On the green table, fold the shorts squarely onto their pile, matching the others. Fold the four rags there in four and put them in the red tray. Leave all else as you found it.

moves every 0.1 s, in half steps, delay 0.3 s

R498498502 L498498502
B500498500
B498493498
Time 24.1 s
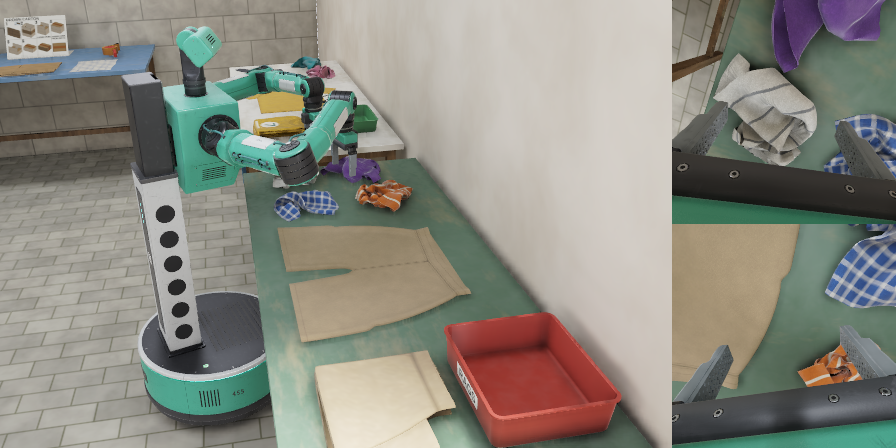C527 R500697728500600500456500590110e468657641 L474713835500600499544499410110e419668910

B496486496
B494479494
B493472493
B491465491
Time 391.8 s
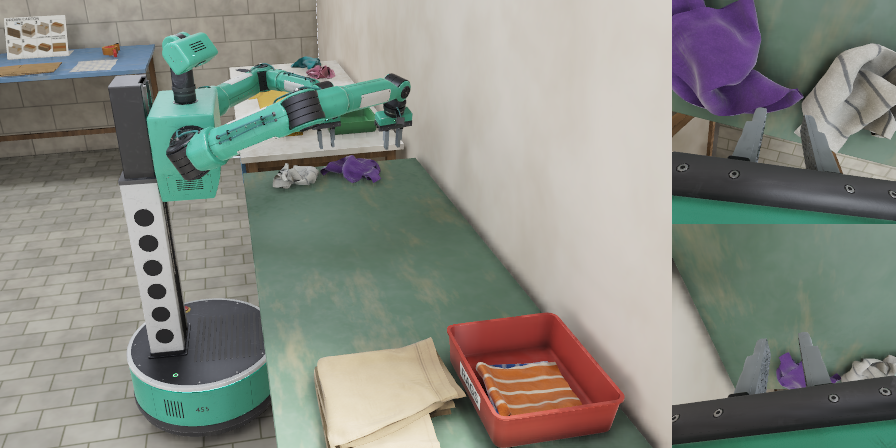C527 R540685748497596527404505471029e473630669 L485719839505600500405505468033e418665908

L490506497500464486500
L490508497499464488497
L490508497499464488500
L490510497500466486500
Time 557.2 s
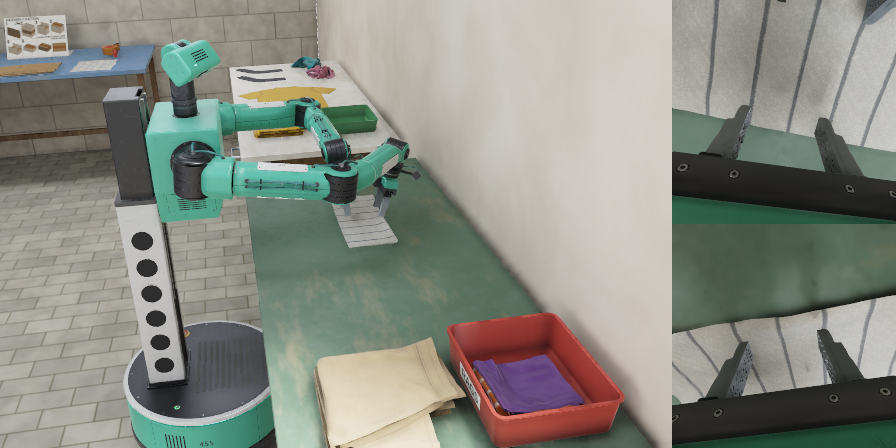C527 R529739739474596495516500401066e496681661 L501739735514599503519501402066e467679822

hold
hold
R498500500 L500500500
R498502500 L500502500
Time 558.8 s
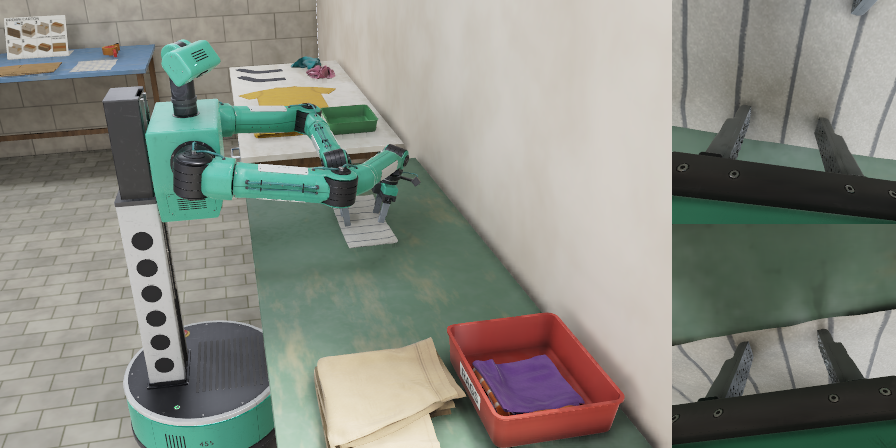C527 R528745739474596495517500401064e495684662 L501747734514599502517500401066e467683821

hold
hold
hold
hold
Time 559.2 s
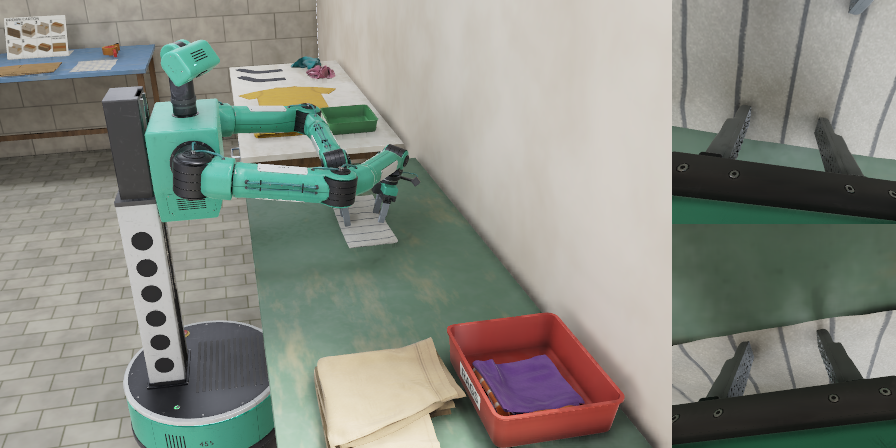C527 R528745739474597496517500401065e495684662 L501747733514599502517500401066e467683821

R498504498500500500490 L498506500500500500490
R498504498500500500490 L498506500500500500490
R498504498498500500496 L498506500502500500490
R498504498498500500503
R498504500500500500492 L498506500500500500494
R498504500500502500490
hold
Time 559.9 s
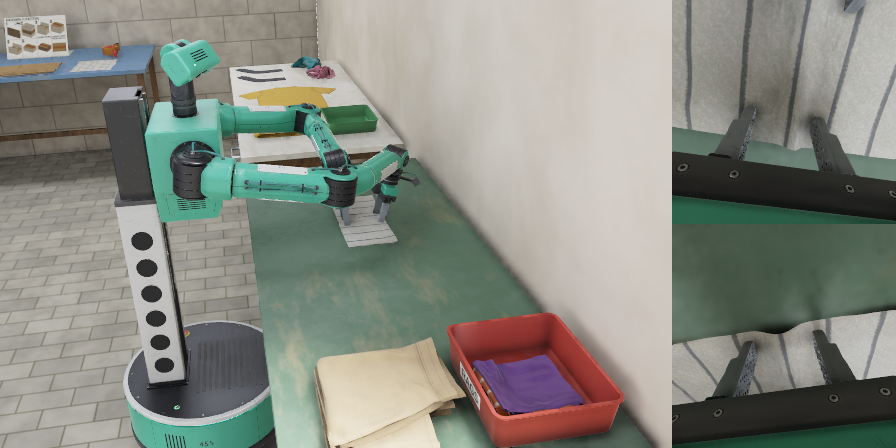C527 R528745739474597496517500401058e495684662 L501747733514599502516500401056e467683821

R498504498498500500503
R498504498498500500494 L498506502502500500492
hold
R498504498500500500500
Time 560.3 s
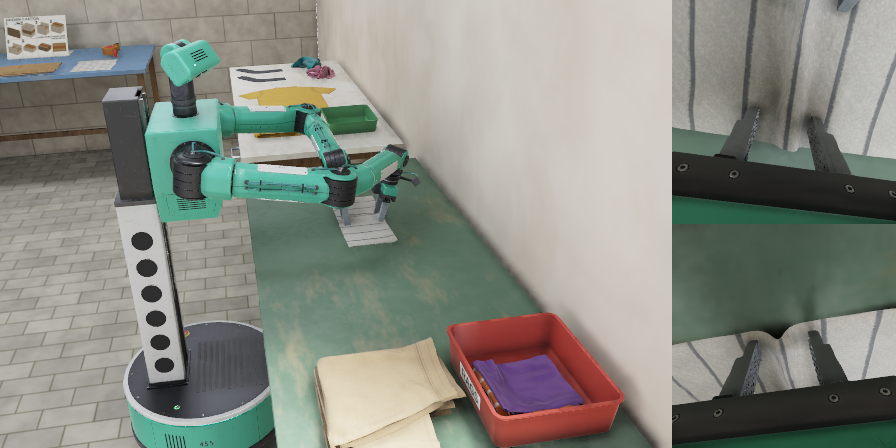C527 R528745739474597496516500401048e495684662 L501747733515599502516499401051e467684821

hold
hold
R498504498498500500492 L498506500502498502492
hold
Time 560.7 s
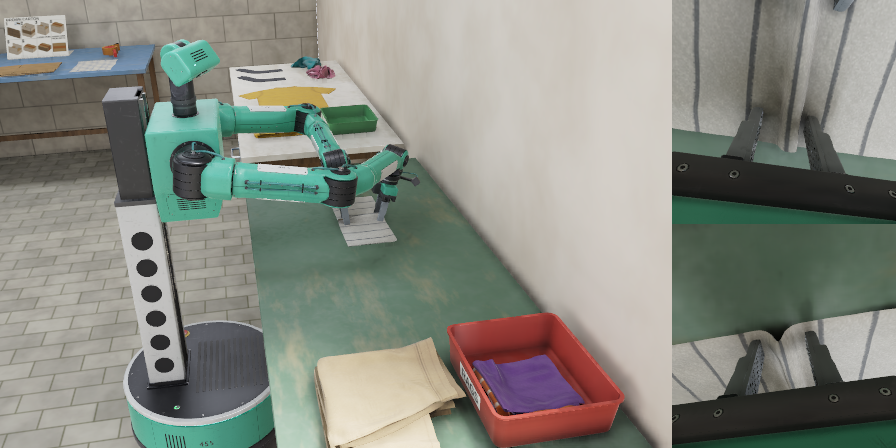C527 R528745739474597496517500401043e495684661 L501747733515599502516500401043e467683821

L500506502500500500500
R498504498500500500493 L500506502500500500493
hold
L498506500
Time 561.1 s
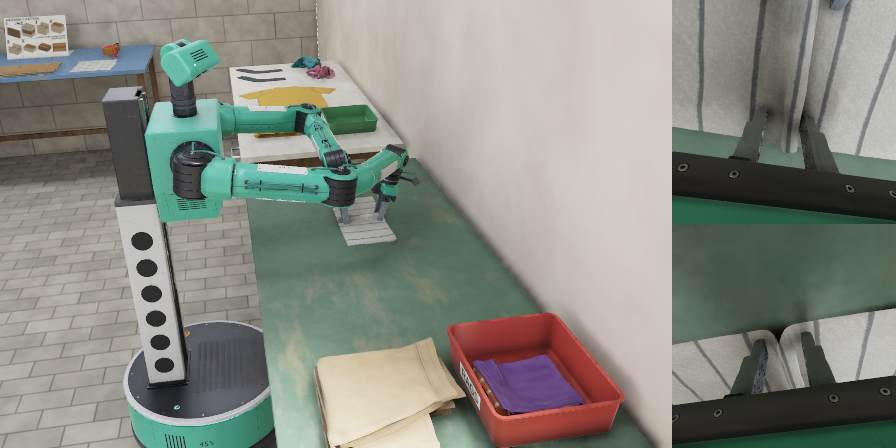C527 R528745739474597496517500401035e495684662 L501747733514599502517500401035e467683821

R498504498500500500492 L498506500502500500492
hold
hold
R498504498498500500493 L498506502500500500493
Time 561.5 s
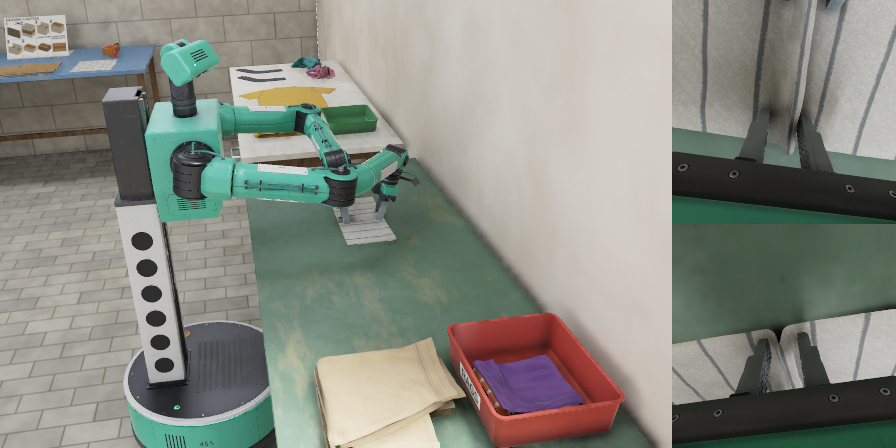C527 R528745739474597496517500401020e495684661 L501747733514599502517500401021e467684821

hold
hold
R498504498500502500495 L498506502502500500494
hold
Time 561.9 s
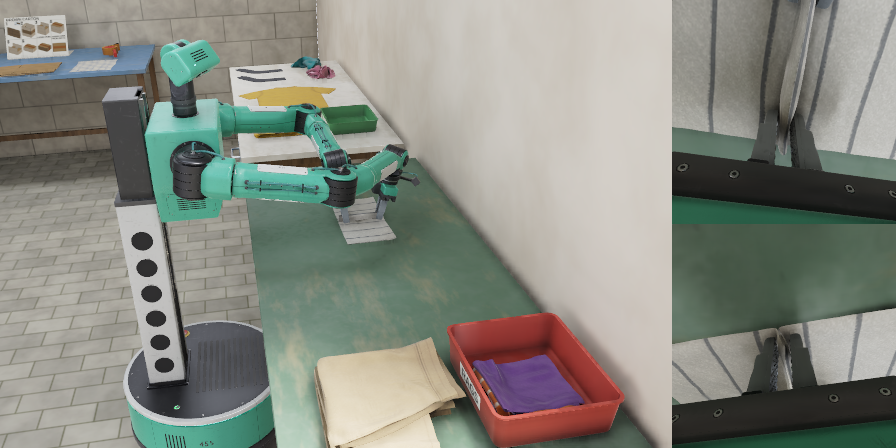C527 R528745739474597496517500401013e495684662 L501747733514599502517500401014e467684821

hold
R500504498500500500495 L498506502500500500495
hold
hold
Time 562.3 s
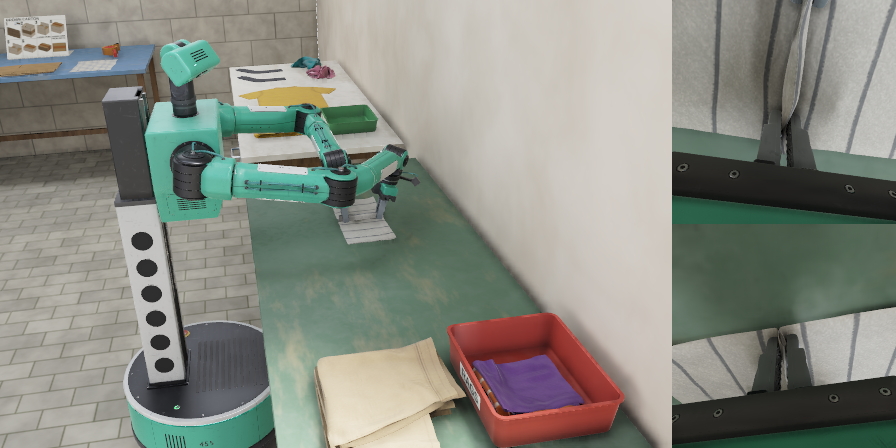C527 R528745739474597496516500401007e495684661 L501747733514599502517500401007e467683821

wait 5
R498494498 L498498502
R498484498 L498486502
R500468498 L500468500
R498452500 L500452500e504470498
